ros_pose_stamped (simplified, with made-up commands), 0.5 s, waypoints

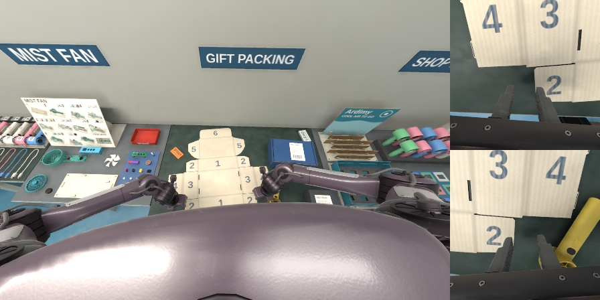R 279 -214 847, 0 -1 -100, 17 -99 1, 37. L 279 209 848, -1 0 -100, -18 -98 0, 32. Base. Head -6 60. Camera 120 -7 1638, 49 -5 -87, -10 -99 0
right_pose: {position: {x: 0.2786, y: -0.2137, z: 0.8474}, orientation: {x: 0.996, y: 0.086, z: -0.001, w: 0.003}}
right_gripper: {position: 0.0367}
left_pose: {position: {x: 0.2794, y: 0.2090, z: 0.8478}, orientation: {x: -0.996, y: 0.089, z: 0.004, w: 0.001}}
left_gripper: {position: 0.0324}
base: {forward: 0.0000, left: 0.0000, turn_left: 0.000}
head: {pan: -0.100, tilt: 1.051}

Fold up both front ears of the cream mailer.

right_pose: {position: {x: 0.2787, y: -0.2139, z: 0.8333}, orientation: {x: 0.996, y: 0.087, z: 0.001, w: -0.002}}
right_gripper: {position: 0.0005}
left_pose: {position: {x: 0.2791, y: 0.2092, z: 0.8330}, orientation: {x: -0.996, y: 0.088, z: -0.001, w: -0.001}}
left_gripper: {position: 0.0000}
base: {forward: 0.0005, left: 0.0000, turn_left: 0.000}
head: {pan: -0.099, tilt: 1.050}
